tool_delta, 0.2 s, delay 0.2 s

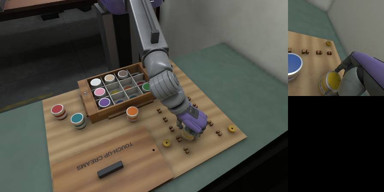R 165 522 300, 0 100 0, 95 0 -32, 28, tips 15 15 122, 15 80 123, 7 36 86, -9 31 78, -18 32 70. Base. Camera 1384, 0 75 66, 100 0 0

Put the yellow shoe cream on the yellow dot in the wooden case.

R500500500500500500493t500505500i500497500m500500500r500501500l500500501 B500500500
